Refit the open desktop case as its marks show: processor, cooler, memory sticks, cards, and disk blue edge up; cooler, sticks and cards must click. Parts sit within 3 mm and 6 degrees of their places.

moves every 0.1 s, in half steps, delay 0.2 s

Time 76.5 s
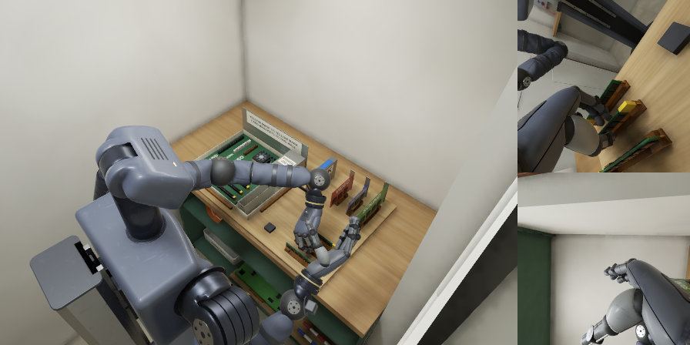C546 R546687391495432573599505512096t515488623i521606624m504606625r487607622l472604602e471755307 L542760422532591473570496571012t515467624i524439625m506440625r490460566l479461560e470710458

Li500504500m500505500
Lt500496500i500504500m500505500
Lt500501500i500504500m500500499
Li500504501m500499500
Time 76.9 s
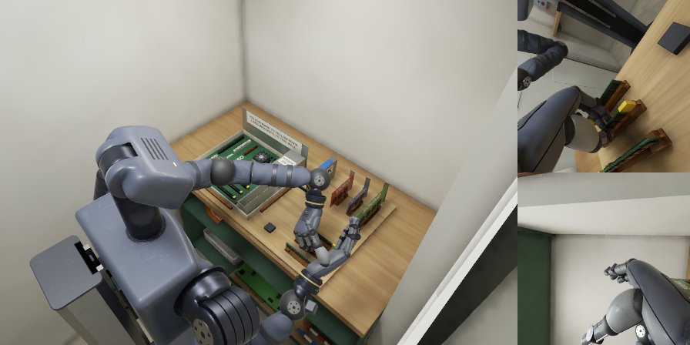C546 R546687391495432573599505512096t515488623i521606624m504606625r487607622l472604602e471755307 L542760422533591473570496571005t515464624i524444625m506445626r490460566l479461560e470710458

Lt501488496i499504498m500506497r500500499
Lt504465484i496514493m499517492r500500497l500500498
Lt508450467i494524485m497525484
Lt510448460i494527483m498528480r500500497l501500497
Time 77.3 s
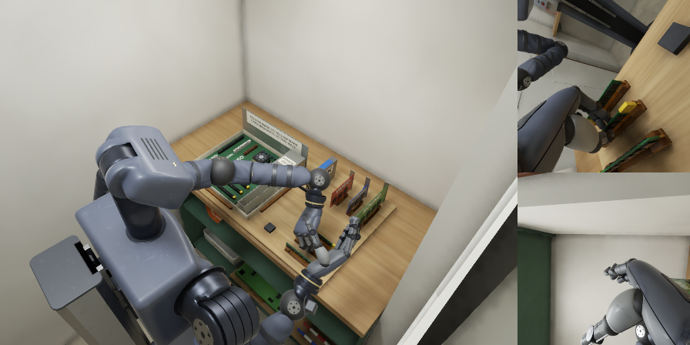C546 R546687391495432573599505512096t515488623i521606624m504606625r487607622l472604602e471755307 L542760422532591473570496571002t515463624i524446626m506446625r490460566l479461560e470710458

Lt510449461i495527483r500500497
Lr500500497l501499497
Li494527484r500500497
Lr500500497l500500498
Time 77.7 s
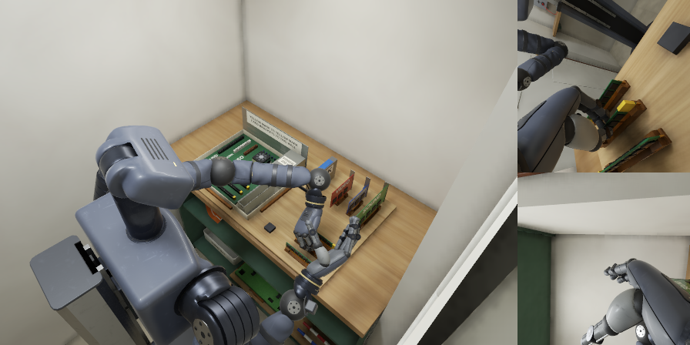C546 R546687391495432573599505512096t515488623i521606624m504606625r487607622l472604602e471755307 L542760422532591473571496571000t515460623i523446625m506446625r490460562l479461556e470710458

L500496500l500500498
L497480501r500499497l500500498e501486510
L495456504502498501500
L486432515500490500500t509450462l500499498
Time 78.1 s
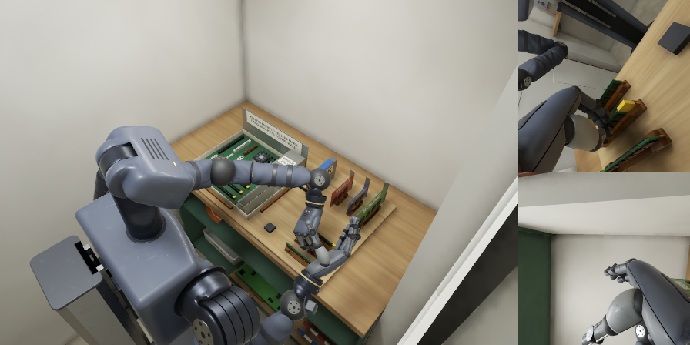C546 R546687391495432573599505512096t515488623i521606624m504606625r487607622l472604602e471755307 L542759422532591473571496571000t515460623i523446625m506446625r490460559l479460553e470709459

L473422523498482499500
L462444535498464499500r499499499
L455472542498448499500
L451490545497440501500e399518564
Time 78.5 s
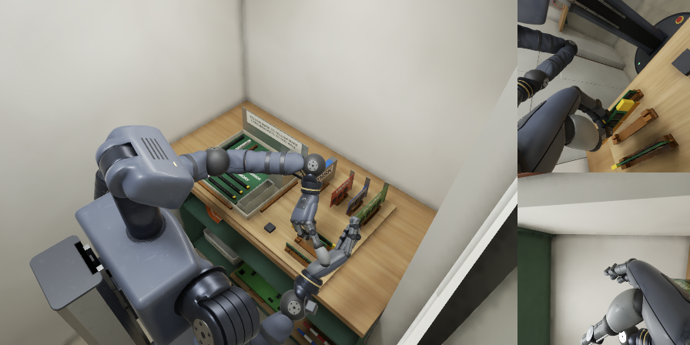C546 R546687390495432573599505512096t515488623i521606624m504606625r487607622l472604602e471755307 L537745427537590478559496580000t515460623i523446625m506446625r490459557l478459551e461707469

L452494543496440500500r500498499l500499499
L453498541497440498500
L453498541498440499500
L455496542498440499500
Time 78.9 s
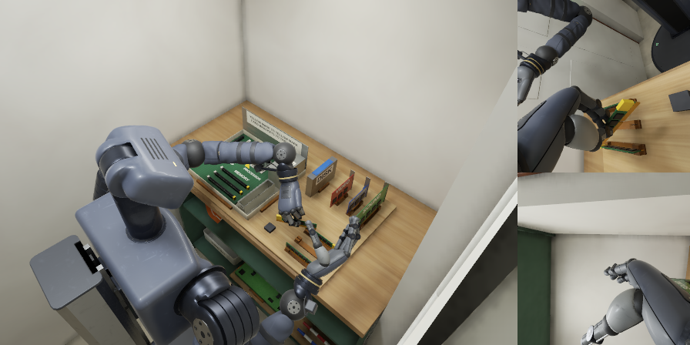C546 R546687391495432573599505512096t515488623i521606624m504606625r487607622l472604602e471755307 L527743437544590495518497598000t515460623i523446625m506446625r490457556l478458551e439711481

L455496542498440499500
L456498543498440499500
L457498542497440498500
L459498543497440498500
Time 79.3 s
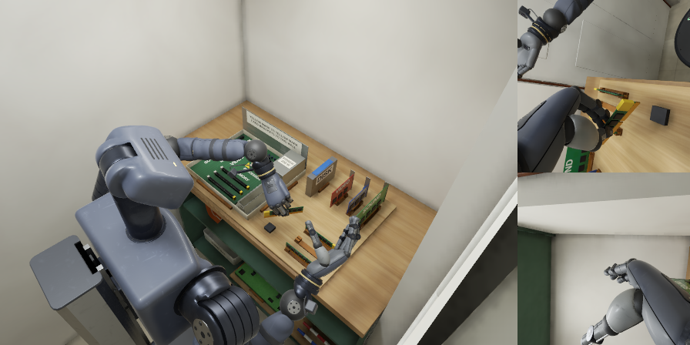C546 R546687391495432573599505512096t515488623i521606624m504606625r487607622l472604602e471755307 L517742447543589514474498597000t515460623i523446625m506446625r490457556l478458550e419711486

L459498543498440499500
L461498544498440499500t509451463m497529479
L462500545498440499500
L464500546497440498500
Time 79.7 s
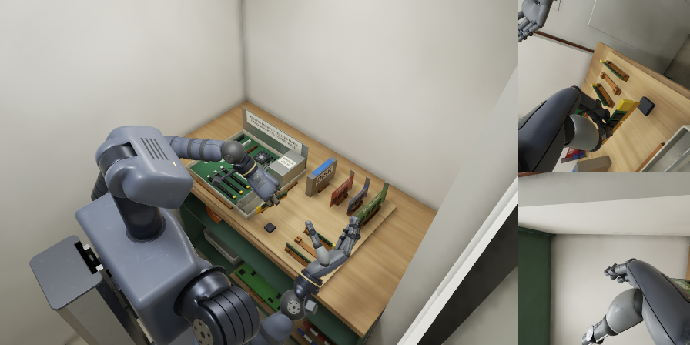C546 R546687391495432573599505512096t515488623i521606624m504606625r487607622l472604602e471755307 L508742457534589530435500576000t515460623i523446625m506446625r490457556l478458550e403709486

L464500546498440496500
L464502546499440497500
L465502549498438499500
L469502549498438499500
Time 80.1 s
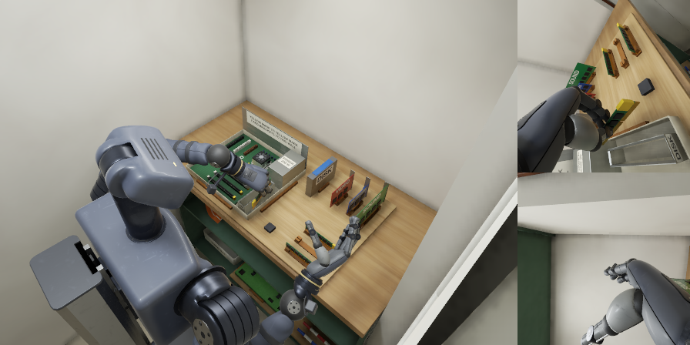C546 R546687391495432573599505512096t515488623i521606624m504606625r487607622l472604602e471755307 L500742468521589540409503540000t515460623i523446625m506446625r490457556l478458550e394710485

L469504549499440497500
L469504549499440497500
L469504549499438497500
L469502549499438497500
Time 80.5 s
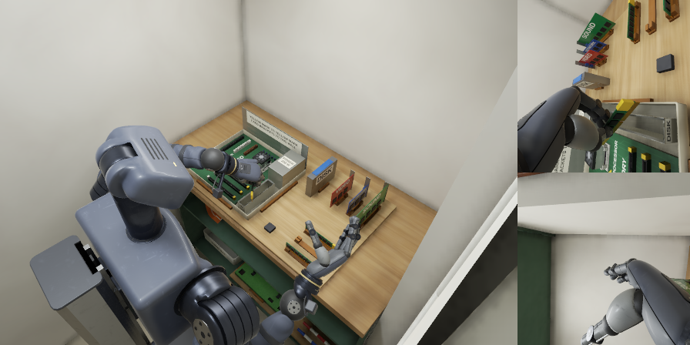C546 R546687391495432573599505512096t515488623i521606624m504606625r487607622l472604602e471755307 L492743479503590544400505496000t515460623i523446625m506446625r490457556l478458550e392712483

L469504549499440497500e514512497
L470506552499440497500
L469508554499440497500
L464516553498446499500
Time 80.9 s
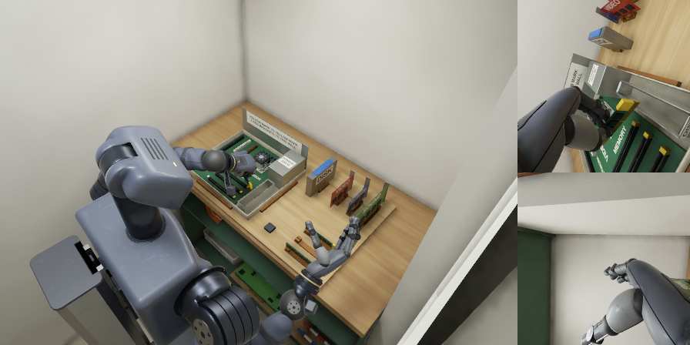C546 R546687391495432573599505512096t515488623i521606624m504606625r487607622l472604602e471755307 L485744489486590541412508453000t515460623i523446625m506446625r490457556l478458550e394715482

L464526550498454499500
L468536539500472500500
L477540526
L487526513500500500500
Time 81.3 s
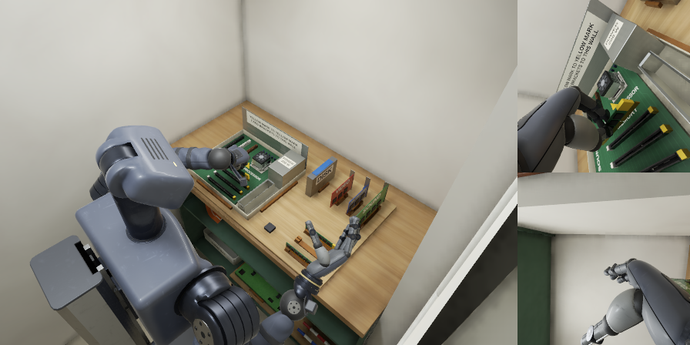C546 R546687391495432573599505512096t515488623i521606624m504606625r487607622l472604602e471755307 L477749500475591533432508427000t515460623i523446625m506446625r490457556l478458550e394718480

L495508504
hold
L501500498
Lt508451464m497529478
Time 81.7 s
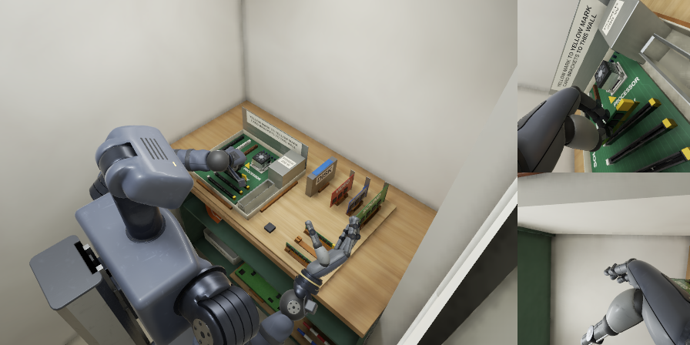C546 R546687391495432573599505512096t515488623i521606624m504606625r487607622l472604602e471755307 L475752501475591533432508427000t515460623i523446625m506446625r490457556l478458550e391718480

L503504499500506507500
L506508499500512512500
L506512499499512509500
L503512499500506504500
L500514500
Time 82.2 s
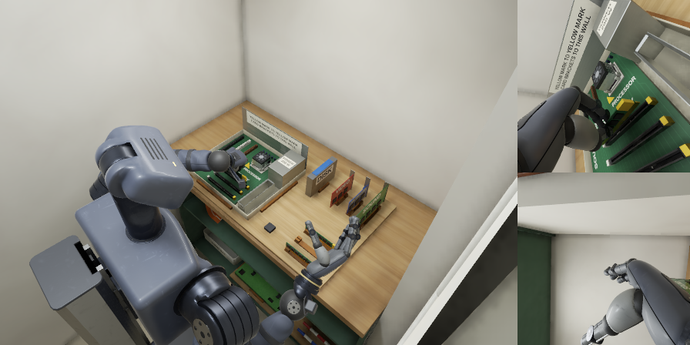C546 R546687391495432573599505512096t515488623i521606624m504606625r487607622l472604602e471755307 L476754501472589534428504431000t515460623i523446625m506446625r490457556l478458550e392718480

L500514500
hold
L501506498500502500500
hold
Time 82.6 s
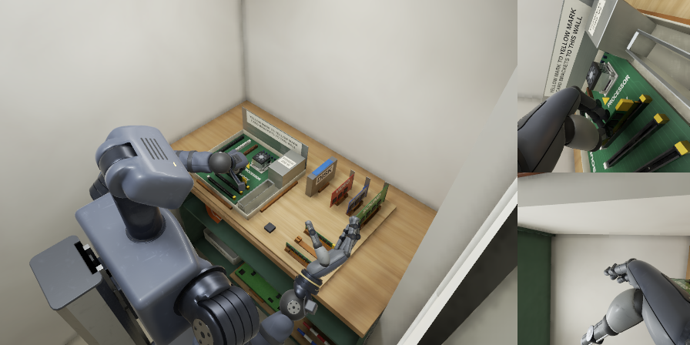C546 R546687391495432573599505512096t515488623i521606624m504606625r487607622l472604602e471755307 L476756501471589535427503432000t515460623i523446625m506446625r490457556l478458550e392718479

hold
L499512497
L500518496
L499524494
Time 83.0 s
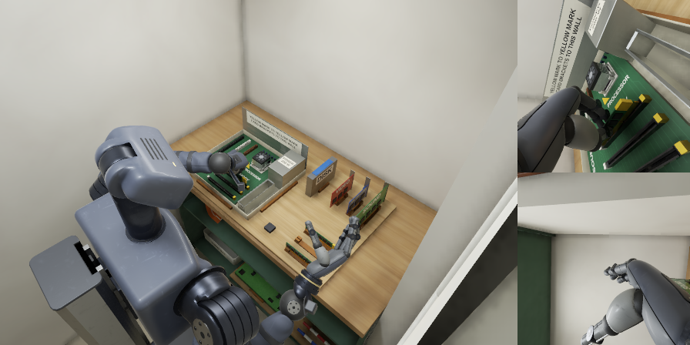C546 R546687390495432573599505512096t515488623i521606624m504606625r487607622l472604602e471755307 L476756501472589535427504432000t515460623i523446625m506446625r490457556l478458550e392718479

L497528493
L497532493t511450461m497528481
L497538493
hold
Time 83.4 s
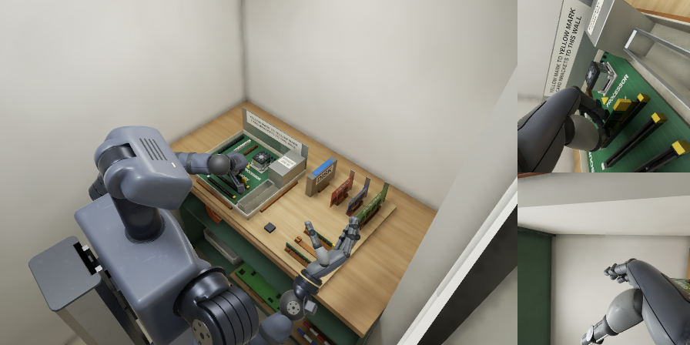C546 R546687390495431573599505512096t515488623i521606624m504606625r487607622l472604602e471755307 L476757501472589536427505432000t514460623i523446625m506446625r490457556l478458550e391719479

L496530495
hold
hold
L499518497t504470485i497514493m499515491
L500508500t500501500i500501500m500501500e504494505
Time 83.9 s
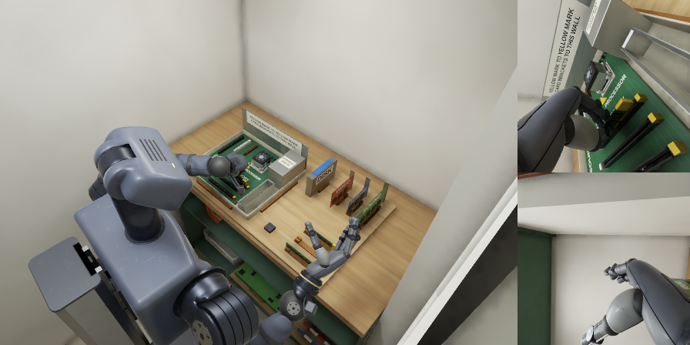C546 R546687390495431573599505512096t515488623i521606624m504606625r487607622l472604602e471755307 L476758501473589537427506432000t515460623i523446625m506446625r490457556l478458550e391719479

L502502501t500502500i500499500m501499500
L499498502t501502500i501498500m503498500
L498498499t501502500i500496500m501496500
L497496498t501503500i500495500m501495500r500501502l500501501
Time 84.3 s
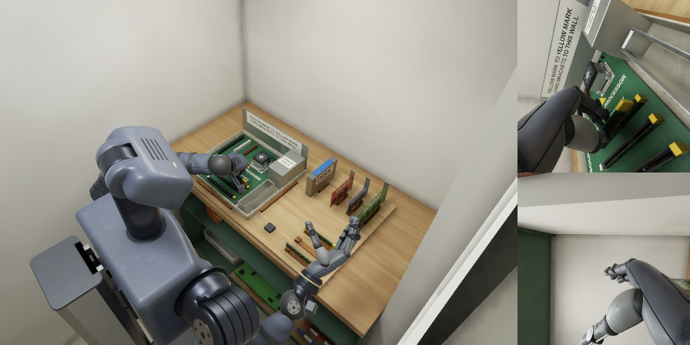C546 R546687391495432573599505512096t515488623i521606624m504606625r487607622l472604602e472756306 L476758501471589535427503432004t514463624i523444625m506444626r490457556l478458550e392718480

Lt500504501i500495500r500502505l501502505
Lt500502501i500498500m500498500r500501504l500502504
Lr500502507l501502506
hold
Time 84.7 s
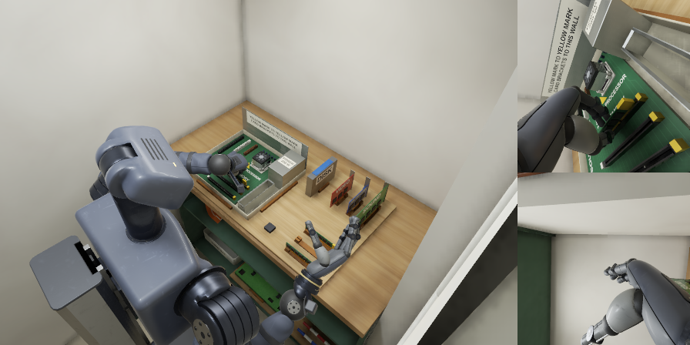C546 R546687391495432573599505512096t515488623i521606624m504606625r487607622l472604602e472755306 L476757501471589535427503432013t515467624i523439625m507440626r490458560l478460554e391718480

L500496500r500501504l501500504
L500478500r500500502l500500502
L502458497t500504500i501497501m500497500
L516450486495500497500r500500501l500500501
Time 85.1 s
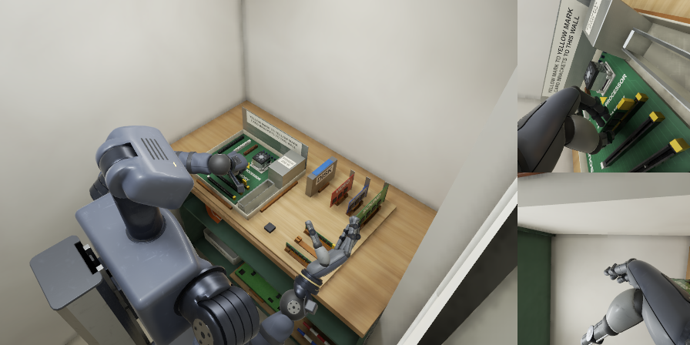C546 R546687391495432573599505512096t515488623i521606624m504606625r487607622l472604602e471755306 L476756501471589535427503432012t515467625i523439625m506440625r490460565l479461559e391717480

L534454469490500494500i500497500m500497500
L553472453484498488500
L566492440482498484500
L572502434480498483500
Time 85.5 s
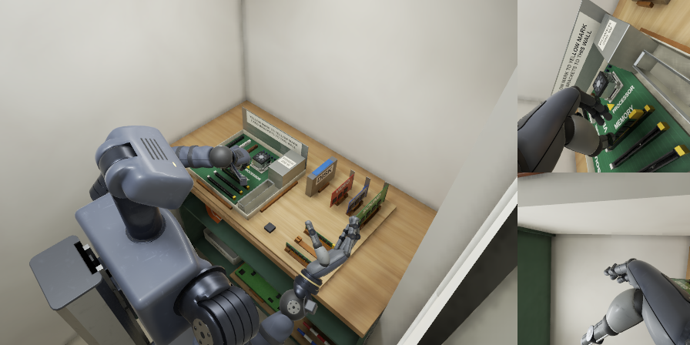C546 R546687391495432573599505512096t515488623i521606624m504606625r487607622l472604602e471755307 L482747495476593529427502432019t515470625i523436625m506436625r490460566l478461560e399719481

L573504433478498482500e564530484
L573502433478498482500
L573502433478500482500
L573502433478500482500
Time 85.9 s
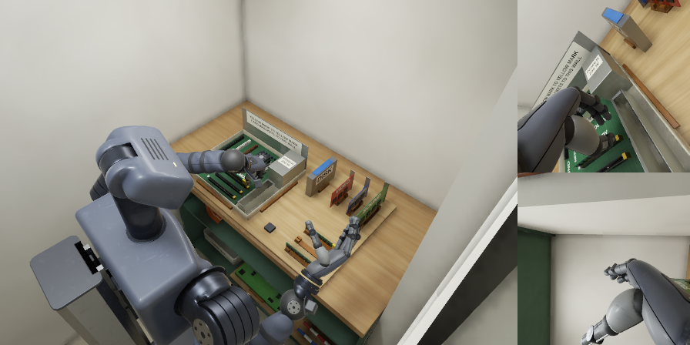C546 R546687391495432573599505512096t515488623i521606624m504606625r487607622l472604602e471755306 L498747480488598514428501430019t515471625i523436625m506436625r490460566l478461560e413726477

L573504433478498482500
L573504433478498482500
L573504433479498480500
L572502434479498480500e547520466
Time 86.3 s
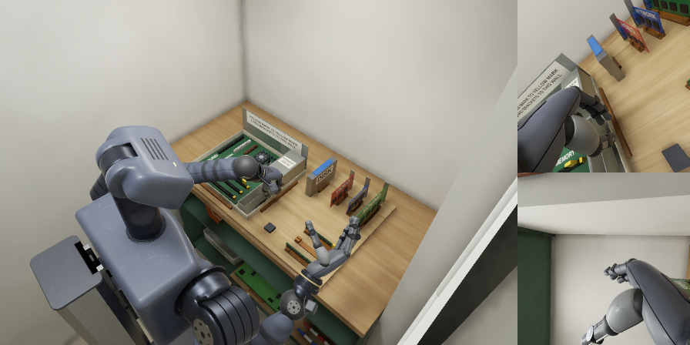C546 R546687391495432573599505512096t515488623i521606624m504606625r487607622l472604602e471755306 L515748464501600498429499430019t515471625i523436625m506436625r490460566l478461560e425732470

L572504434478500482500e546516465
L573504433478500482500e546518460
L573504433478498482500e545520455
L572504434479498480500e541518453
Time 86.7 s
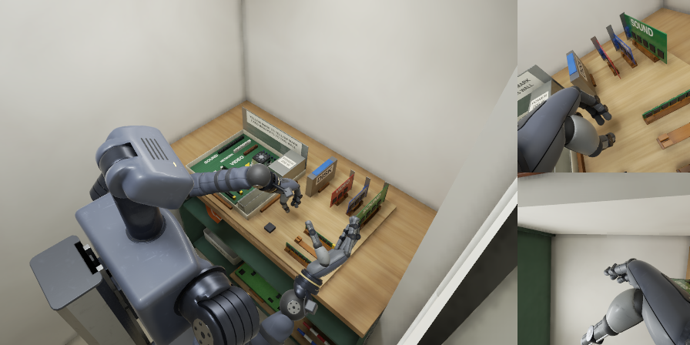C546 R546687391495432573599505512096t515488623i521606624m504606625r487607622l472604602e471755307 L531749449515597482429498429019t515471625i523436625m506436625r490460566l478461560e436736462

L568504437479498480500e536514454
L556504448483498485500
L542502463488500490500
L523502479493500493500
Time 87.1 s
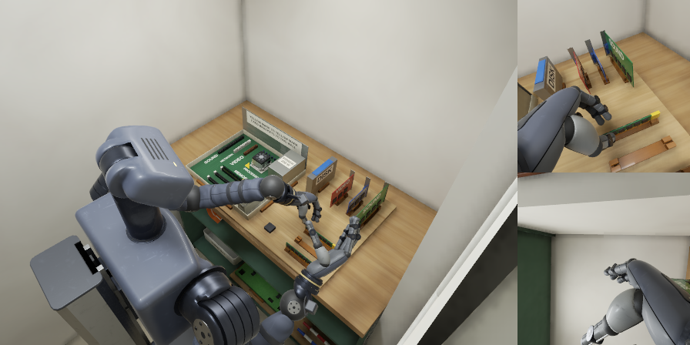C546 R546687391495432573599505512096t515488623i521606624m504606625r487607622l472604602e471755307 L546750436527591469430496429019t515471625i523436625m506436625r490460566l478461560e444739453

hold
hold
hold
hold
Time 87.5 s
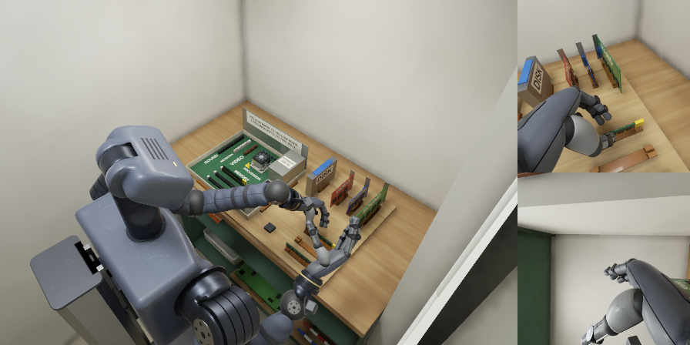C546 R546687391495432573599505512096t515488623i521606624m504606625r487607622l472604602e471755307 L549750433530589466430496429019t515471625i523436625m506436625r490460566l478461560e445740450

hold
L506516494
L511534490500502500500
L510538492
L506532494
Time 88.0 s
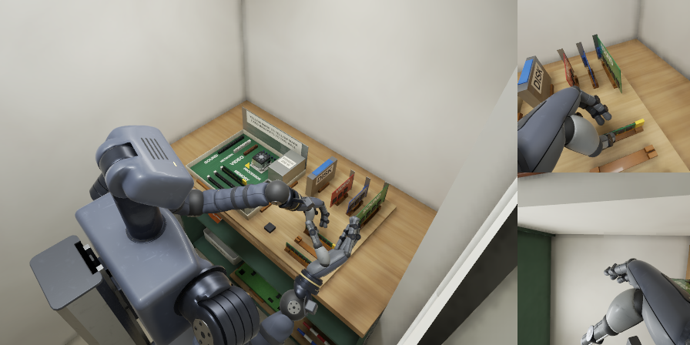C546 R546687391495432573599505512096t515488623i521606624m504606625r487607622l472604602e471755307 L550752432530589466430496429019t515471625i523436625m506436625r490460566l478461560e445741449

L502528497
L500524500
L499516502
hold
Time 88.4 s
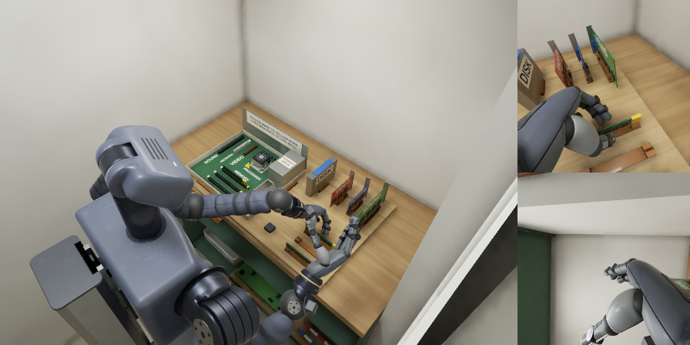C546 R546687391495432573599505512096t515488623i521606624m504606625r487607622l472604602e471755307 L551759431530589465429496429019t515471625i523436625m506436625r490460566l478461560e444742448

hold
Lt500494500i500504500m500505500
Lt500493500
Li500505500m500505500
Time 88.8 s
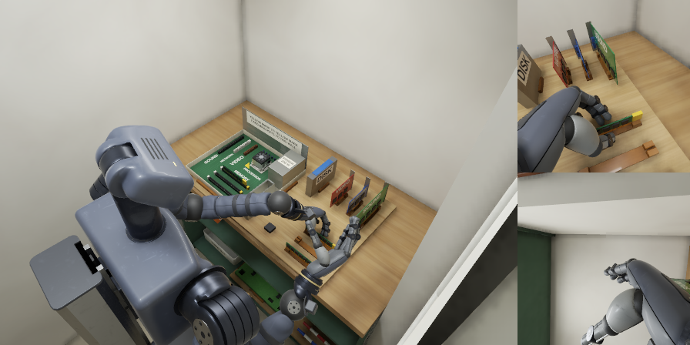C546 R546687391495432573599505512096t515488623i521606624m504606625r487607622l472604602e471755307 L551760431530589465429496429018t515470625i523437625m506437626r490460566l478461560e444743447

Lt500494500i500505500m500506500
Lt500495500i500505500m500505500
Lt500495500i500505500m500506500
Lt500499499i500505500m500500499
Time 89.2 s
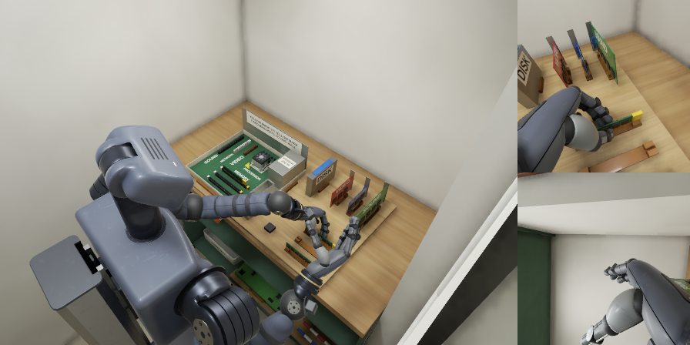C546 R546687391495432573599505512096t515488623i521606624m504606625r487607622l472604602e471755307 L551760431530589465429496429004t515463625i523443626m506443626r490460566l478461560e444743447

Lt501486495i499505498m500507496
Lt505464482i497515493m499517490r500500498l501500498
Lt509448465i495524486m498526484r500500497
Lt510446458i494528483m498528481l501500497
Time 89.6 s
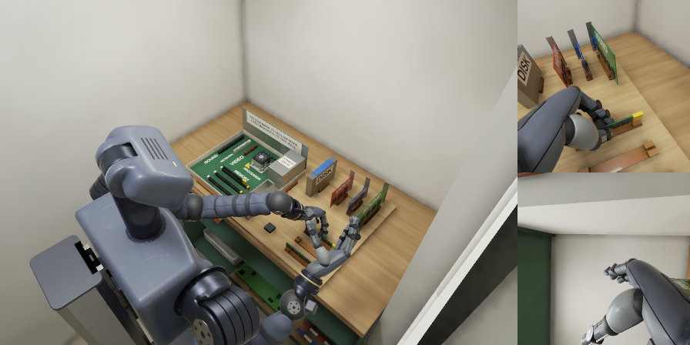C546 R546687391495432573599505512096t515488623i521606624m504606625r487607622l472604602e471755307 L551760431530589465429496429001t515461624i524445625m505445625r490460566l479461559e444743447

Lr500500497l501500497
Lr500500497
Ll500500498
Lt509448459r500500497l500500498
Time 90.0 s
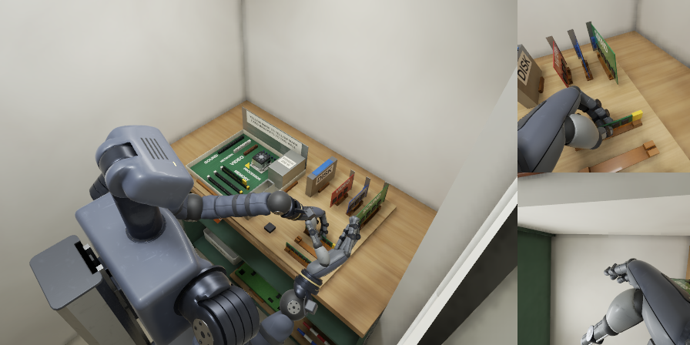C546 R546687391495432573599505512096t515488623i521606624m504606625r487607622l472604602e471755307 L551760432530589466429496429000t515459624i523445625m506445625r490460562l479461556e444743447

L500496500
L500480500r500499497l500499498
L498458503
L489434510
L474424519502500501500r500499498l500499498e502474542
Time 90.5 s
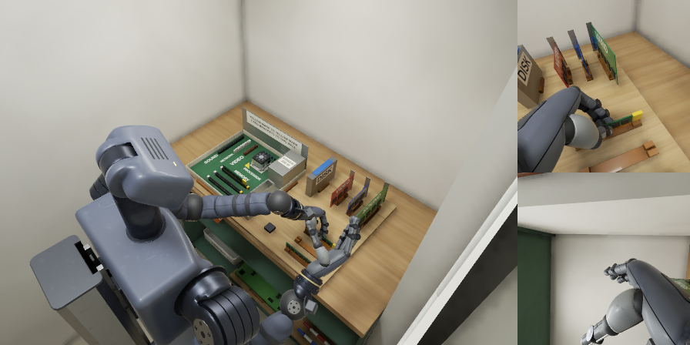C546 R546687391495432573599505512096t515488623i521606624m504606625r487607622l472604602e471755307 L551758432530589466429496429000t516459624i523445625m506445625r490459558l479460553e445742448

L452444539503500499500e472478556
L430472555e439494552
L417492564501500498500r499499499l500499500e417504542
L413498563501498498500e409504540
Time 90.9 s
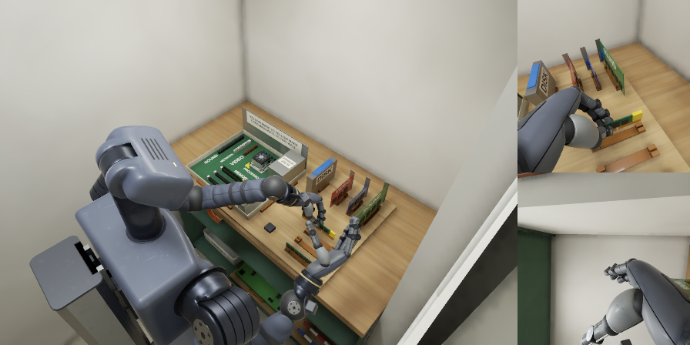C546 R546687390495432573599505512096t515488623i521606624m504606625r487607622l472604602e471755307 L544745438530589467430498429000t516459624i523445625m506445625r490458556l478459551e439738458

L416500563501498498500e405498535
L417500564501500498500e402492533
L417500564503500499500e399486529
L416502563503498499500e397480525
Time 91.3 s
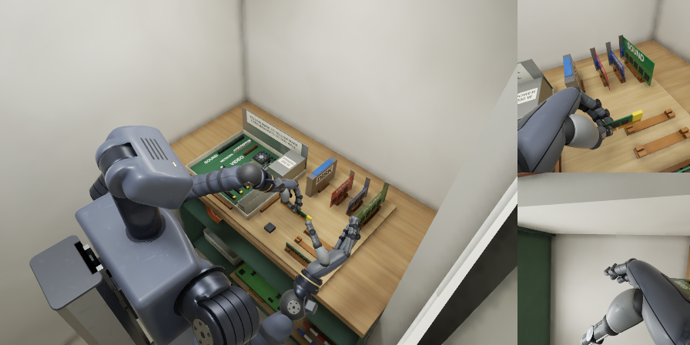C546 R546687391495432573599505512096t515488623i521606624m504606625r487607622l472604602e471755307 L526744451532589468430500428000t516459624i523445625m506445625r490458556l478458551e419738465

L416500563501498498500
L416500563501500498500
L416500563501500498500
L416500563502498497500
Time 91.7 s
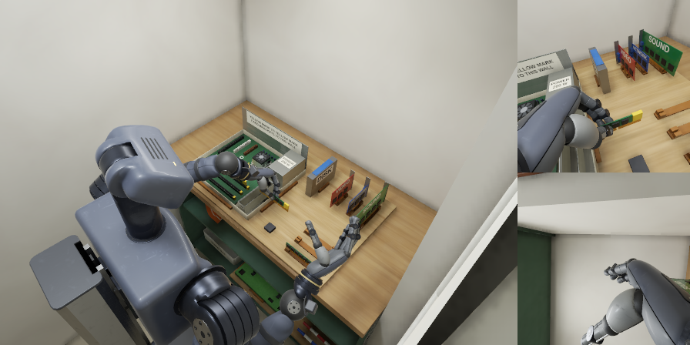C546 R546687391495432573599505512096t515488623i521606624m504606625r487607622l472604602e471755307 L507744465534589470431502428000t516459624i523445625m506445625r490458556l478458551e396732470

L417500564
L417502564503498499500
L417502564
L418504562501500498500t508449460r500499500
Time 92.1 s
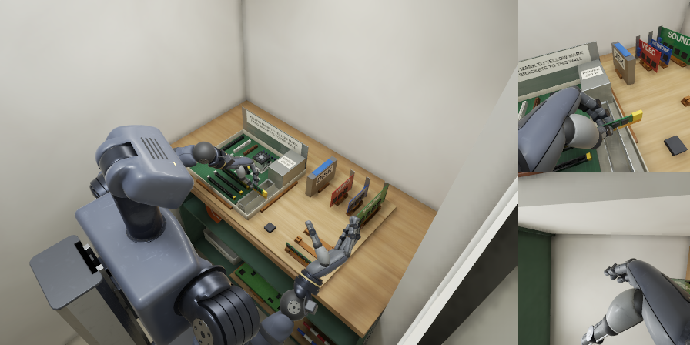C546 R546687391495432573599505512096t515488623i521606624m504606625r487607622l472604602e471755307 L489744479536589471432504427000t516459624i523445625m506445625r490458556l478458551e374719471

L431514554501500498500
L445526543
L463536533e474462496
L475538525e486484496
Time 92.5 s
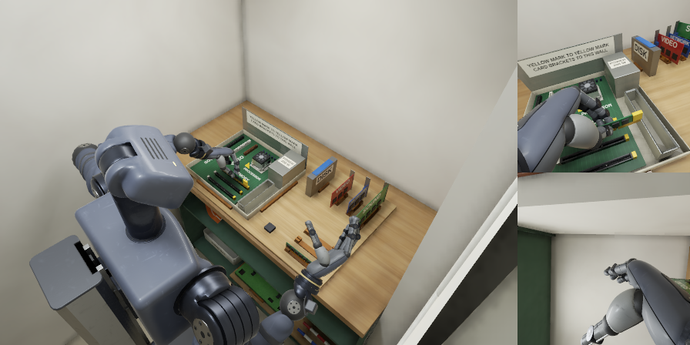C546 R546687391495432573599505512096t515488623i521606624m504606625r487607622l472604602e471755307 L473746491537589472432505427000t515459624i523445625m506445625r490457556l478458551e359702470

L487524513e493498496
L495508504e497502498
Le498500499
hold
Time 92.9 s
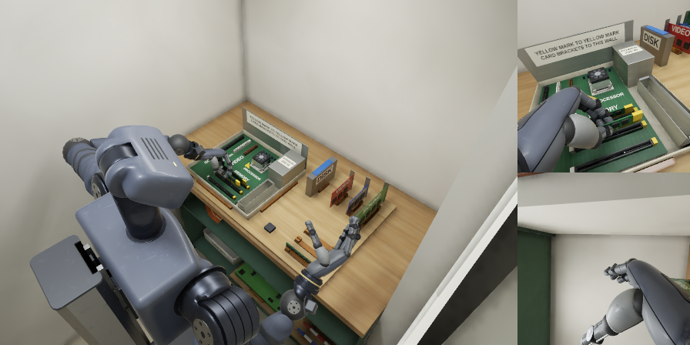C546 R546687391495432573599505512096t515488623i521606624m504606625r487607622l472604602e471755307 L469752496537589473432506427000t515459624i523445625m506445625r490457556l478458551e358700470

hold
L501510498
L503518499499504502500
L502522501
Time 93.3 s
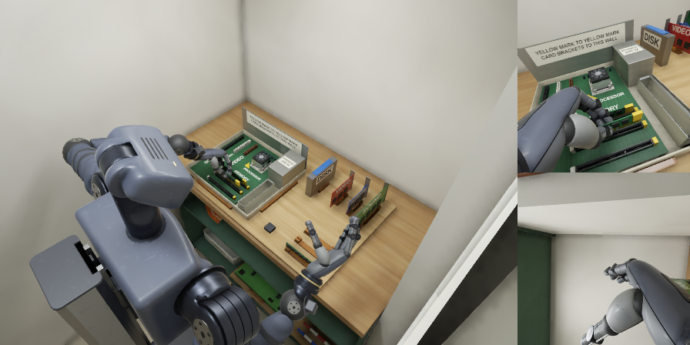C546 R546687391495432573599505512096t515488623i521606624m504606625r487607622l472604602e470755307 L469752495536589473432505427000t515459624i523445625m506445625r490457556l478458551e358700469

L500518500
hold
hold
L501504498
